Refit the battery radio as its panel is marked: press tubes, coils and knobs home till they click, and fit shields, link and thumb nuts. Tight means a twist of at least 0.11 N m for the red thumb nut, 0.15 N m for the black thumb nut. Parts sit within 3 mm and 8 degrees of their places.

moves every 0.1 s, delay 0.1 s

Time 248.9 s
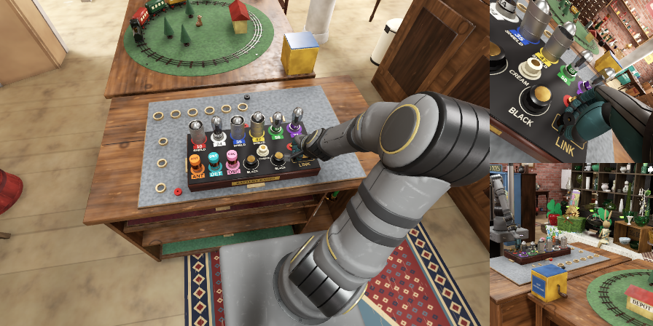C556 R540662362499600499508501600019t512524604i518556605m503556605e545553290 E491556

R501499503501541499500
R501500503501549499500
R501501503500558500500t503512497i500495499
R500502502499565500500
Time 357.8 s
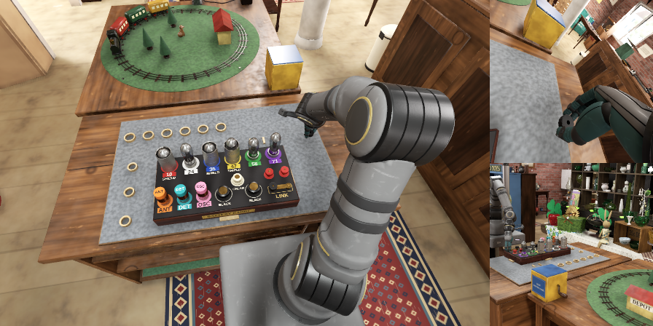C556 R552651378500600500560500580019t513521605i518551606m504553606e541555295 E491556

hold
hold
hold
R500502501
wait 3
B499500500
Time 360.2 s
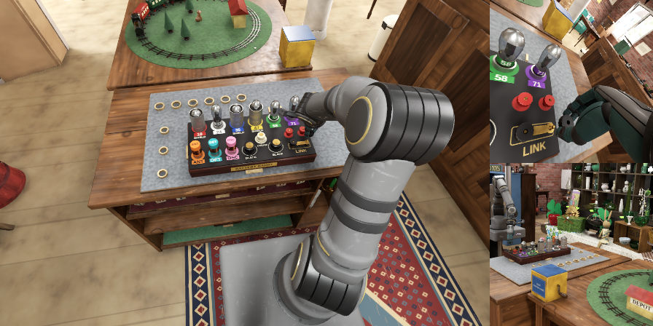C556 R551651379500600500560500580019t513521605i518551606m504553606e541555296 E491556

hold
R501511501
R501519501
R501519501t500511497
R500513500
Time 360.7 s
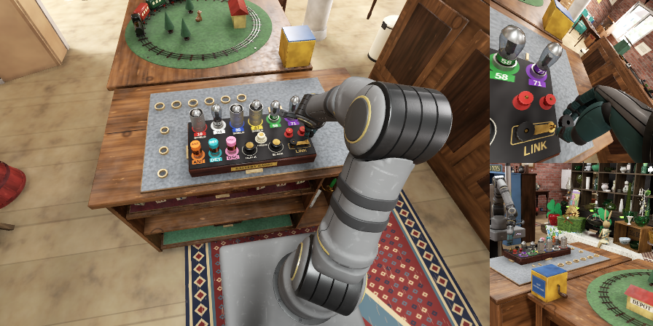C556 R552654379500600500560500580019t513521604i518551606m504553606e541556298 E491556

hold
R500503500
hold
hold
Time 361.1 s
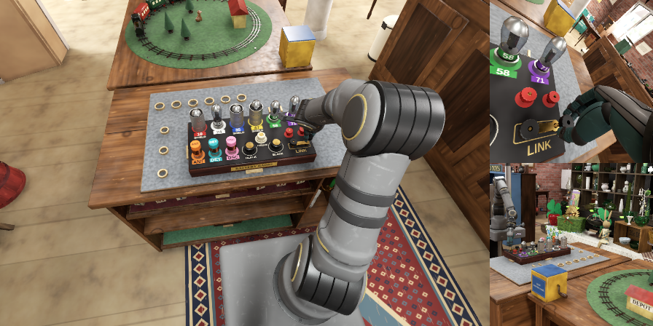C556 R552656379500600500560500580019t512521604i518551606m504553606e541557299 E491556

R500504501501500499500t502512497m500496498
R499506502
R499510502
R500511501
R501511500
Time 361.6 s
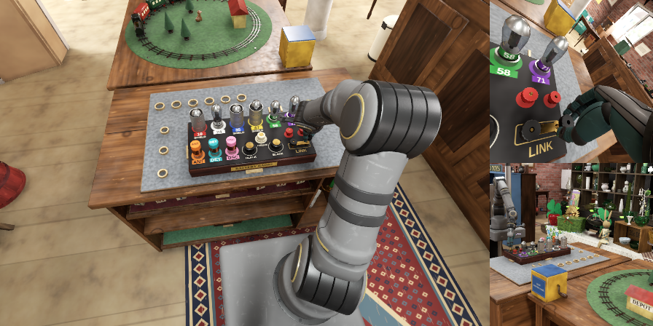C556 R551657379501600500560499580018t512521604i518552606m504553605e541558300 E491556

R500511500
R500509500
R500508501501502500500
R501505501501511500500
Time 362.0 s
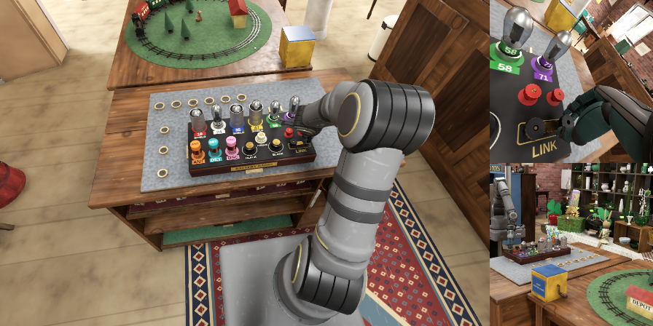C556 R551660379501600500560499580018t512521604i518552606m504553605e541559302 E491556

R501503500500524500500
R502502500500541500500
R502503500500556500500
R502503500500565500500
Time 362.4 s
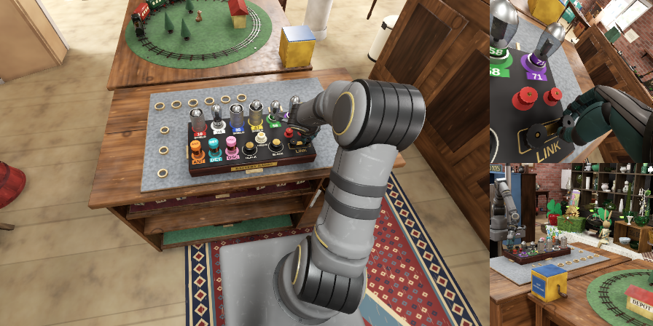C556 R552661380501600501580499559018t512521604i518551606m504553605e539562307 E491556

R502503499499570500500
R502503499499571500500
R501503498499569500500
R501502498499560500500
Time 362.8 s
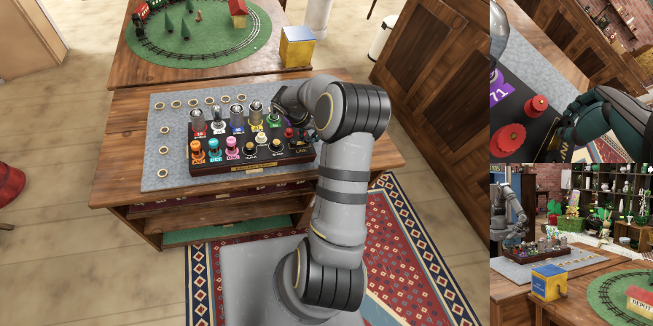C556 R553661379501600500599499486018t511521604i518551605m504553605e537573318 E491556

R500502498499547500500
R500502499499530500500
hold
hold
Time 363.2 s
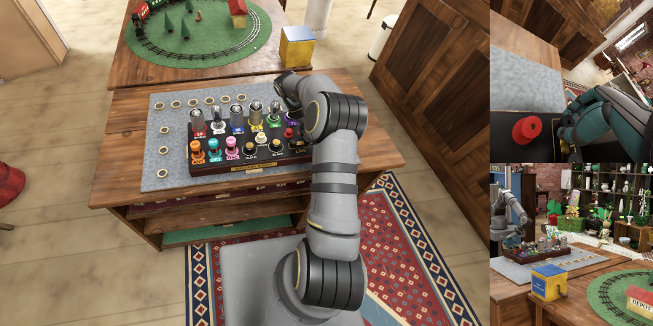C556 R553661379501600499580498440018t512521604i518551606m504553605e537582323 E491556

hold
hold
Rt502509498i499494498m500497499
R499502500500499500500t501503500i500498500m500499500
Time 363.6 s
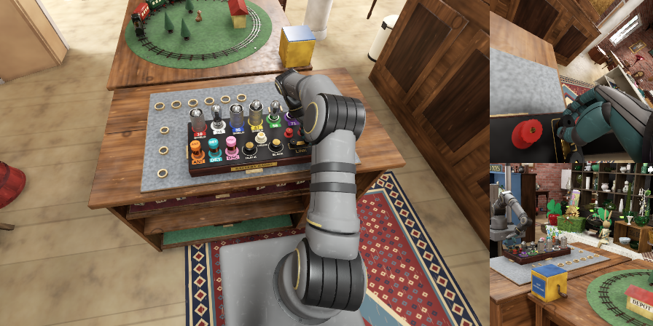C556 R553661379501600498578498438018t512521604i518551606m503553605e537582323 E491556

R498501500t500499500i500501500m500501500
R498501500500496500500t500499500i500501500m500501500
R498501500500488500500t500498500i500502500m500502500
R499501500500476500500t500497500i500502500m500502500
